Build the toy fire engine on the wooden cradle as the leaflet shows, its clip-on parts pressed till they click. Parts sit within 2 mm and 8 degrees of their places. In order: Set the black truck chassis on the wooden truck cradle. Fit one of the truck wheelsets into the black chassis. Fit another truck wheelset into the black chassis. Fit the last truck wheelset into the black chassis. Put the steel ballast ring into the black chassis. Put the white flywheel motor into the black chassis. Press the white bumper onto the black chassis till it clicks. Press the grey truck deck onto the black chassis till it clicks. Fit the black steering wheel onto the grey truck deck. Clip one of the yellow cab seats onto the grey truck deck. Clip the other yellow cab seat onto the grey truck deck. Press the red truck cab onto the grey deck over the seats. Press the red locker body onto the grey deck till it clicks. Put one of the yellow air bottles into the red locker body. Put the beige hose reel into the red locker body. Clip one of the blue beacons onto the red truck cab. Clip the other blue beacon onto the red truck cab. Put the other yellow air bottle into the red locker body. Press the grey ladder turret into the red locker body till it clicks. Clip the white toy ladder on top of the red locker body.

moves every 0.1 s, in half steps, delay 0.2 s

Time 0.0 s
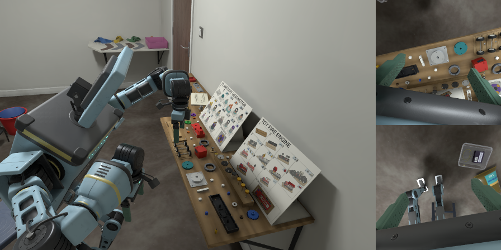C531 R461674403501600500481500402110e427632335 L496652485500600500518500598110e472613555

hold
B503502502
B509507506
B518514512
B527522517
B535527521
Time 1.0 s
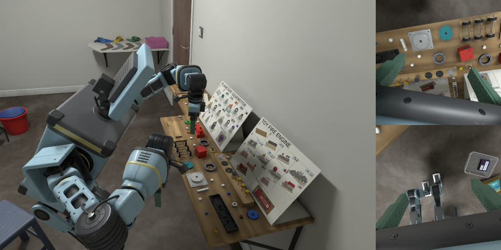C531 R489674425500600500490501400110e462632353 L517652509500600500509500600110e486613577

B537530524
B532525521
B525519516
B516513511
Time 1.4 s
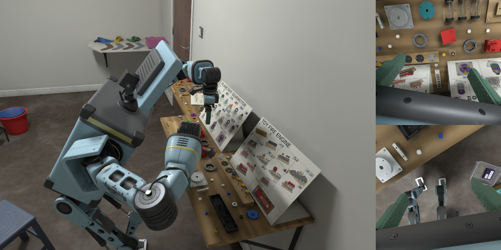C531 R511674444500600500498500400110e489631371 L533652530500600500501500600110e497613595

B507506505
hold
hold
hold
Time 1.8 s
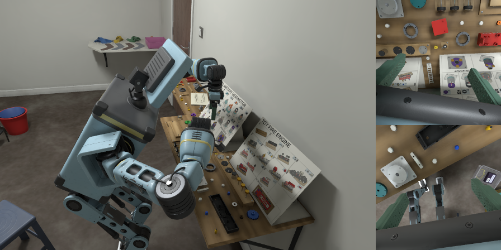C531 R516674449500600500500500400110e496631376 L536652536500600500499500600110e499613600

hold
hold
hold
hold
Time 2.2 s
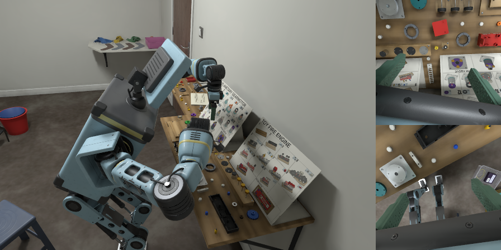C531 R516674449500600500500500400110e496632375 L536652536500600500499500600110e499613600

R520516489500518500460 L477516497500512500474
R544532478500538500460 L453532493500528500500
R556542472500552500460 L437544490500542500500
R556542470500560500473 L427550488499550502500
R556542472500562500500 L424556489499556502500e497520518
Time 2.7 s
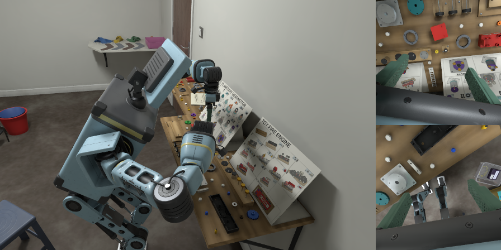C531 R522679446500600500480500402084e495635374 L529656534501600500514499599086e498616604

R556542472499562497500 L429560489499558502500
R553546473499562497500e501512498 L437570490499560502500
R550548474500562500500 L449578493500560500500
R548552475500560500500 L460584496500560500500
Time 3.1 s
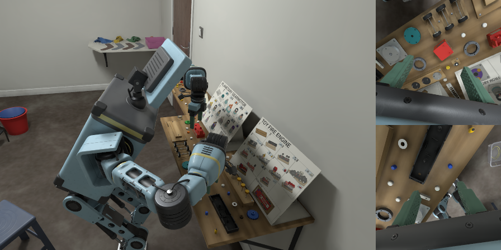C531 R535688439500600500437500422065e495639373 L513669532500600500554500584084e499622607

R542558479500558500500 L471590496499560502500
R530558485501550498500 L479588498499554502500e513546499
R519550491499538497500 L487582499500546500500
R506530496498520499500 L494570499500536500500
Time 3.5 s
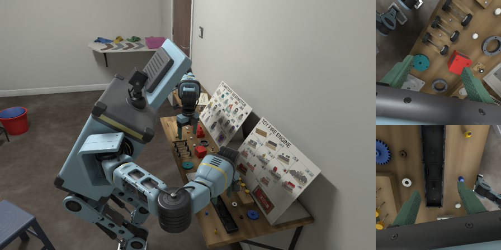C531 R544700434500600500409500458065e497644374 L505689531500600500586500551084e502633607

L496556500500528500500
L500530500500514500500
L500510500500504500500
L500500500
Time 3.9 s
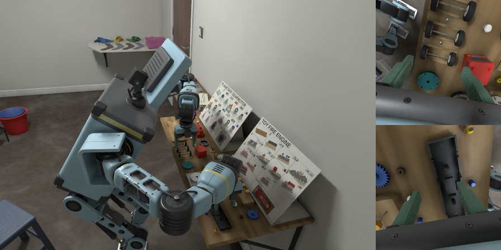C531 R546706434500600500405500470065e497646374 L503702531500600501596500528084e504640606

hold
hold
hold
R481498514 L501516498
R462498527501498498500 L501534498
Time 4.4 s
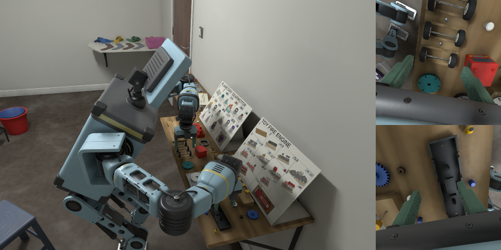C531 R546706434500600500405500470065e497646374 L503703531500600501596500527084e504640606

R461508531 L500542500
R468520523 L500542500
R481532514 L500534500
R494538504 L500520500499498497478
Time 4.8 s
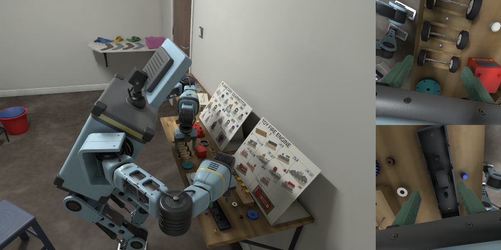C531 R539707439501600500405501469065e497647374 L503710530500600501596500527084e505646606

R500534500 L500510500
R500528500e503506503 L500504500500500500500
R500516500 L500502500
hold
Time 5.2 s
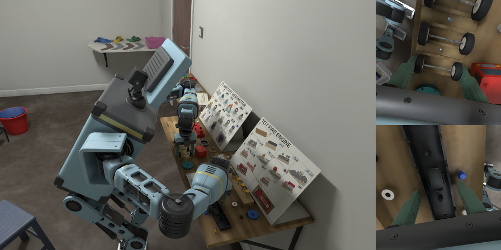C531 R538714440501600500405501469065e497649375 L503714530501600500596499528071e505647606

R500500500502500501500
R500500500502500501474
hold
hold
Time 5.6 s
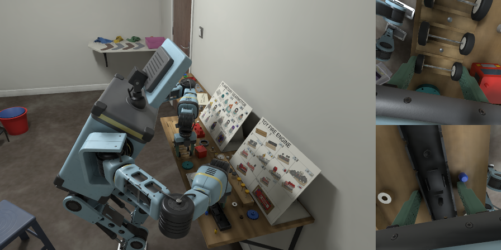C531 R537716440501600500405501469065e497650374 L503714530501600500596499528071e505647606

hold
hold
hold
R500470500 L500484500e500484500
R500440500 L500464500e498472499
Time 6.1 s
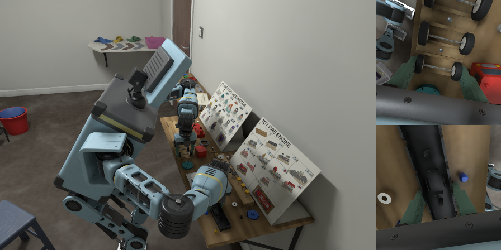C531 R537716440501600501405501469047e497650374 L503714530501600500596499528071e505647606

R500418500 L500454500e497472503
R500412500 L500456500e496470505
R500422500 L498456499e497476503
R502438501 L500458500e497476503
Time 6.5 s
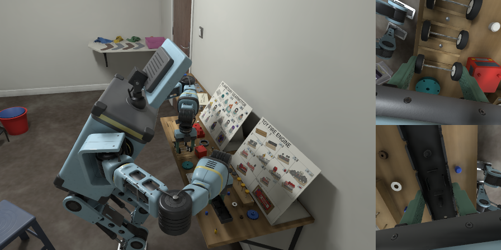C531 R537699440501600501405501469047e496643374 L503705530501600500596499528071e504641606

R500466500 L500462500
R500488500 L500468500
L500482500
hold
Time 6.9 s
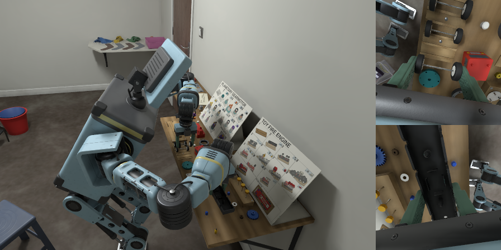C531 R537691440501600501405501469047e496639374 L503697530501600500596499528071e503637607

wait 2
B500501501
B500505504
L500500500 B500510508
B500516511
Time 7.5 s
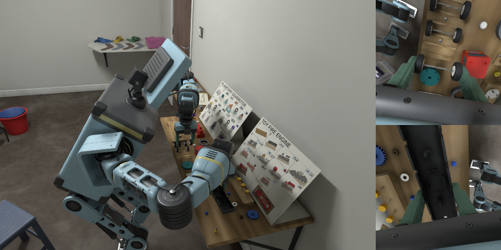C531 R538691440501600501405501469047e497639375 L503696531501600500596499528071e502636608

B499521515
B499525519
B499529522
B499532523
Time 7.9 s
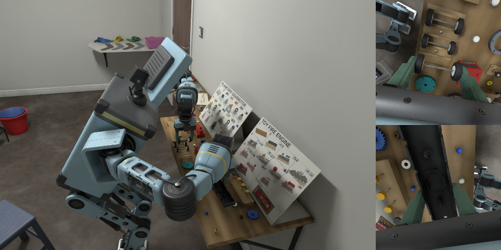C531 R539691453501600501406501465047e502639388 L502696542500600501595499532071e497636620

B499534525
B500535526
B499535527
B499535526
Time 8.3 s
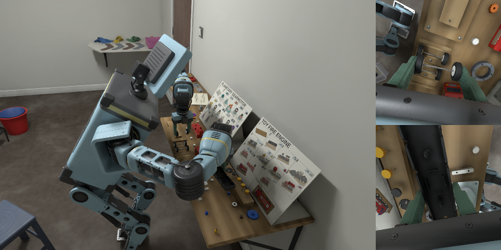C531 R541691476501600501409501458047e509639409 L497696562501600500592499539071e487636641

B499534526
B499532524
B499529522
B500526519
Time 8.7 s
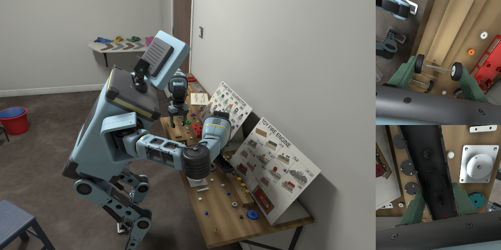C531 R542691502500600501413501451047e515639432 L491696584500600500589499546071e474636661

B500522517
B500517513
B500512509
B500507505
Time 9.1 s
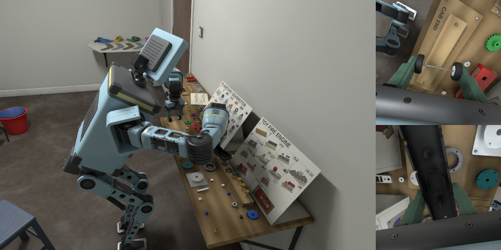C531 R541691520500600501416501446047e518639447 L485696599500600500586499551071e465636673

hold
hold
R501500498
hold
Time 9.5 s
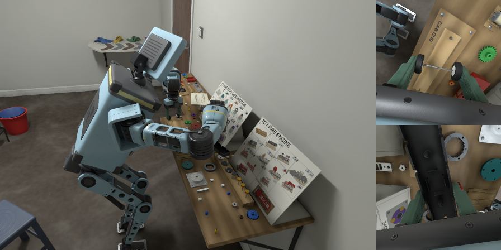C531 R541691524500600501417501445047e518639450 L484696602500600500585499552071e463636676

hold
hold
hold
R486502529500504500500 L499498532500506500500
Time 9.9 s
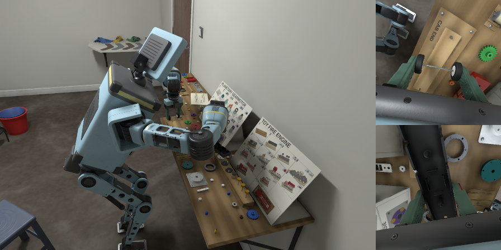C531 R541691524500600501417501445047e518639450 L484696602500600500585499552071e464636675

R470506561500508500500 L498494566500512500500
R458508588498510499500 L495492592500518500500
R450508601500514500500e533492586 L498492601500522500500
R447510608502518501500e529488600 L498494601500524500500
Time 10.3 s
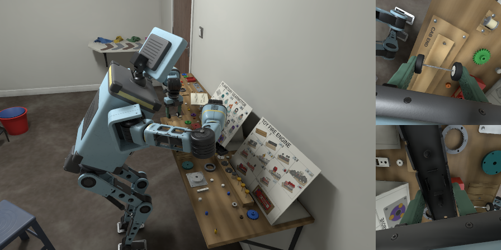C531 R536692533500600501414501449047e523639459 L484695612500600500588499547071e451638684

R445510613500518500500 L498498597500522500500
R444512615500518500500 L498508582502518501500
R442512614500518500500 L497514562502514501500
R448512606502516501500 L498510534
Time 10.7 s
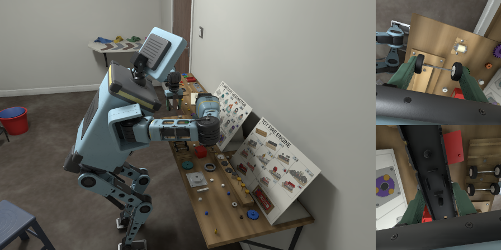C531 R524694557500600500408500460047e528638483 L483694633500600500595500531071e432642692

R453514593503514499500 L500502511501502498500
R464520574501512498500
R474522554500508500500e489502561
R486514529e494500530
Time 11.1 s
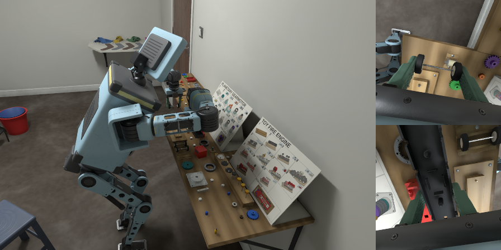C531 R513697579500600500404500471047e527639505 L482696640500600501596500527071e428643693

hold
R500500500 L501500498
hold
hold
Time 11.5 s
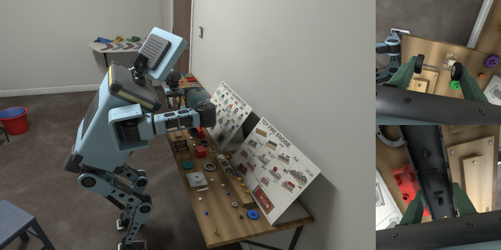C531 R511700585500600500404500474047e526639509 L482696639500600501596499527071e428643693

hold
R475496513 L501496522
R449494528 L503492545
R431494538 L502490557e462498508
R423496543 L502492557e465500505
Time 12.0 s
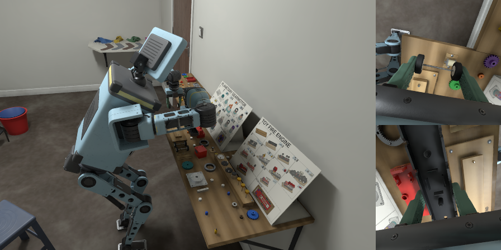C531 R507699587500600500404500474047e525639513 L483696642500600501596500527071e425644694

R423506543 L503502549e472504503
R431518538 L501514538e479508504
R459522524 L502510520e488504502
R486524507 Le497500501
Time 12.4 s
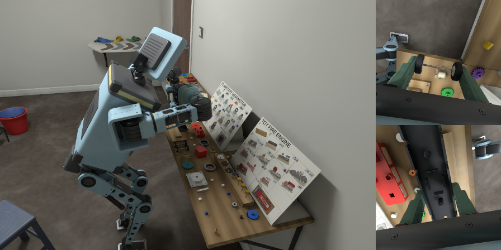C531 R490700596500600500404500474047e520639526 L483695654500600500596500527071e418644694

R500520500
R501518498
R500516500
R500516500
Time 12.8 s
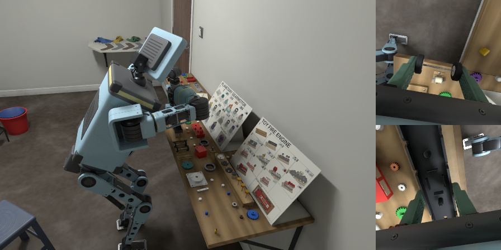C531 R487705598500600500404500474047e519642528 L483696655500600501596500527071e418644694

R500514500
R500512500
R500512500
R500512500
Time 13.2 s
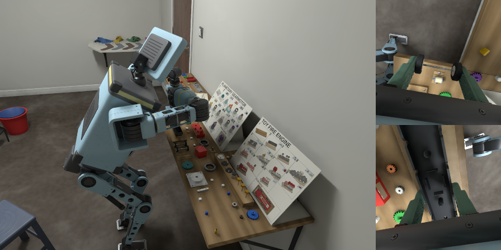C531 R487708598500600500404500474047e519643528 L483696655500600501596500527071e418644694

R500508500
hold
hold
R500500500500500500500
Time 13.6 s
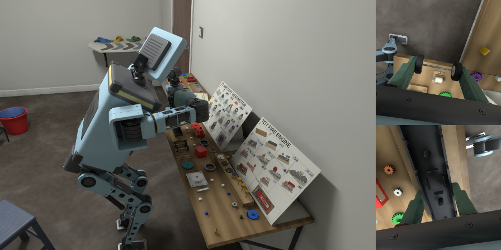C531 R487710598500600501404500474047e519644528 L483696655500600501596500527071e418644694

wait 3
R500500500500500500510
R500500500500500500509
hold
hold
R500490500
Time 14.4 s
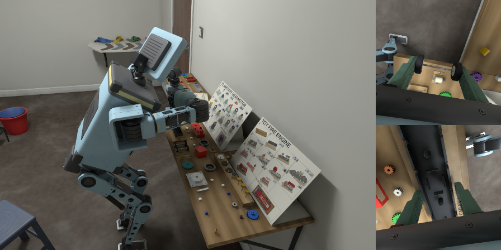C531 R487710598500600501404500474056e519644528 L483696655500600501596500527071e418644694

R500466500
R503452482 L500500489
R513466438 L498502464
R525484402 L499504436
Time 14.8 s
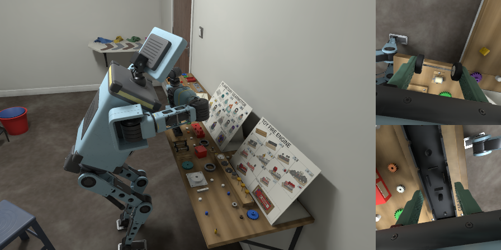C531 R487703596500600501404500473056e520641526 L483696655500600501596500527071e418644694

R529492382 L501504418
R529494376499500502528 L502504409
R529496377 L501504407499498502500e580486482
R527498381 L499506406e582484476
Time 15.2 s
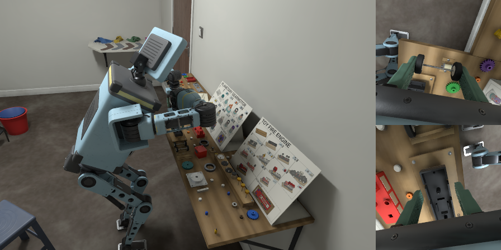C531 R493701572500600501404501474062e527639503 L483697638501600501596499527071e430643693

R525500387498500499500 L498506403e589488466
R522504403 L499512406e589492460
R517510425 L500520413
R511514450 L499524432
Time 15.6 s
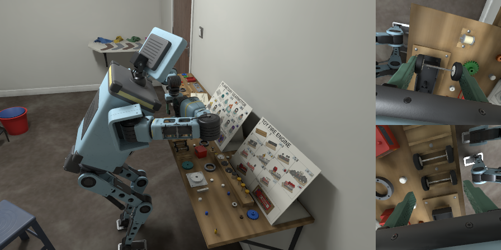C531 R499701548501600501404501474084e527639476 L483699617500600501596500528071e449640685

R506510476 L498520464
L499512491
hold
hold
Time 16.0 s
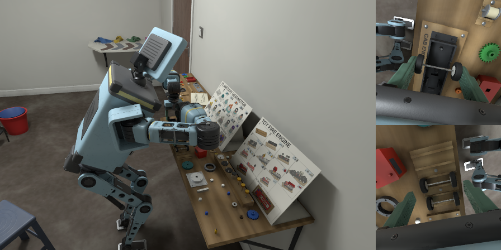C531 R501703541501600501404501474084e526641469 L483703608500600500596500528071e459642680

hold
R501516498e500502500 L502508501501498498500
R501532498 L502516501
R500540500 L500520500
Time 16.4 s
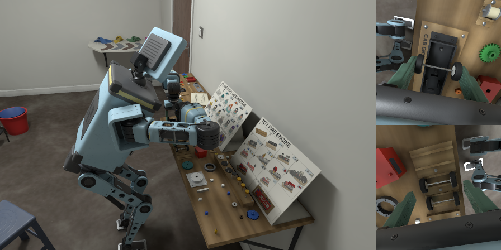C531 R501704541501600500404501474084e526641469 L484704608501600501596499528071e459642680

R500542500 L500520500
R500534500 L500516500
R499520502500500500478 L500512500
R499510502 L500510500
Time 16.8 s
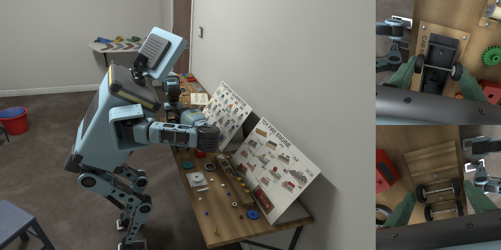C531 R501713541501600500404501474084e526646469 L484708608501600501596499529071e459645680

R500504500 L500512500
L500512500
L500512500
hold
